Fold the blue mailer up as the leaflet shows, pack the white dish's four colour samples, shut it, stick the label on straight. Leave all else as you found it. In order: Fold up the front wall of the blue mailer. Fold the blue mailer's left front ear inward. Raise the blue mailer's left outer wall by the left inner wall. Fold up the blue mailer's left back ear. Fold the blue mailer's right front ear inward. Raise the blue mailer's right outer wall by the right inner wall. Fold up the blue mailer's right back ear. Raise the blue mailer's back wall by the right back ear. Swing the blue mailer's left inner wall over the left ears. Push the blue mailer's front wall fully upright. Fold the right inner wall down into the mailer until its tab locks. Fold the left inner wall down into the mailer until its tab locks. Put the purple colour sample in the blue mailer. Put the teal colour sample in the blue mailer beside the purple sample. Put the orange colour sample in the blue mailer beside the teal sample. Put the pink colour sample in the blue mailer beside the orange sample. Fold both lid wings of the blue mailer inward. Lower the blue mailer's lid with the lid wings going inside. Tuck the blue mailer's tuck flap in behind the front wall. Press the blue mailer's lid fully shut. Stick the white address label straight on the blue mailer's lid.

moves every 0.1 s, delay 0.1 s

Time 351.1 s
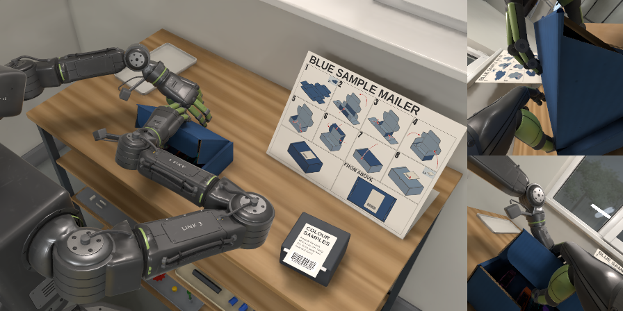C547 R459719477518586547531449580064t515509624i521589625m504588625r488583622l472584609e501696390 L468734506529594516418516556080t515501625i524405625m506406625r490459566l478461559e361694495

R498502501501500500500t500507500i500492500m500499500
R499502503503501499500t500517499i499485500m500496500
R499503503504502498500t501527496i499480499m500493499e505504489
R499504503503502498500t501526496m500494500
R500505504502501499500t503525495i499476497m500491499r500496500l500496500
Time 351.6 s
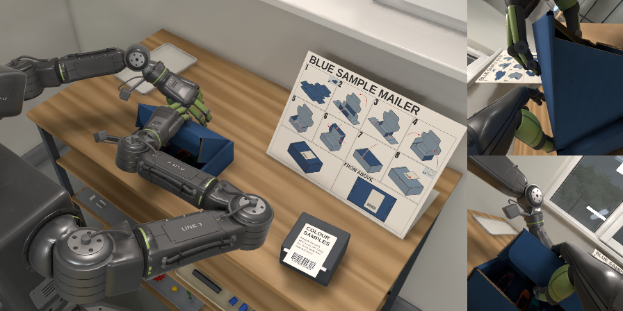C547 R459719478521583552532444577050t514520624i521585625m504584624r488583622l472584609e500697390 L468734506529594516418516556080t515501625i524405625m506406625r490459566l478461559e361695495

R501506504t502520496i500481499m500491500r500494500l500494500
R502507504t501511498i500487499m500495500
R503505504t500504499i500492499m500496500r500492500l500493500
R502504505497500500500t499500500i500496500m500497500r500492500l500493500
R502503505497500501500t499498501i500497501m500498501
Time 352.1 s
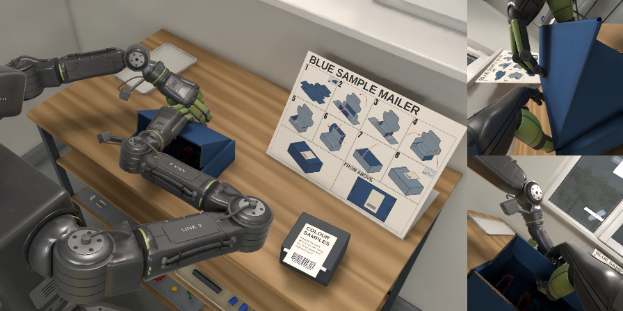C547 R461721480521583552532444576028t516530622i521573624m504575624r488574622l472576609e500698390 L468734506529594516418516556080t515501625i524405625m506406625r490459566l478461559e361695495

R501502504t499498501i500499501m500500501
R500502502499501500500t499498501i500500501
R498501501t500498500m500501500
Rt500499500
Rt500499500i500500499m500501500
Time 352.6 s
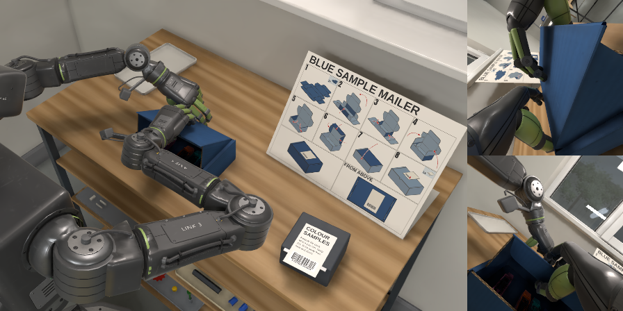C547 R462721481521584550533446577035t516523624i521573626m504575625r488570622l472572609e500697390 L468734507529594516418516556080t515501625i523406625m506406625r490459566l478461559e361695495

hold
hold
Li501501500
Rt499501500m500501500
R497500499500499500500t499497500i500504500m500504500r500505500l500504501
R496499497500498500500t499489500i500511500m500510500r500514500l500510501 Li501500500
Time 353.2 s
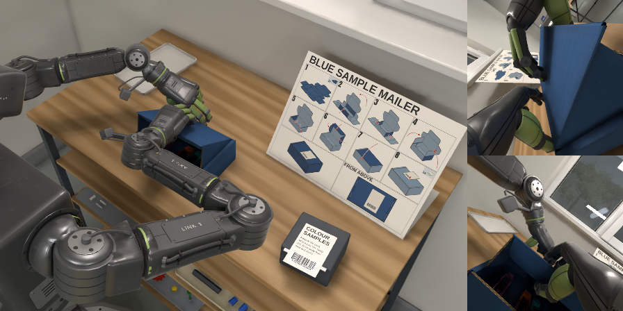C547 R462721481521584550533446578038t516521624i521573625m504575625r488570622l472572609e500697390 L468734506529594516418516556080t515501625i523406625m506406625r490459566l478461559e361694495

R496499496500498499500t499485500i500514500m500512500r500515500l500517499
R496499496500498499500t499487500i500511500m500510500r500514500l501512499
R496499497499499500500t499492500m500505500
R495499497497499501500t499496500l500503499 Li501500500
R495499498495500502500
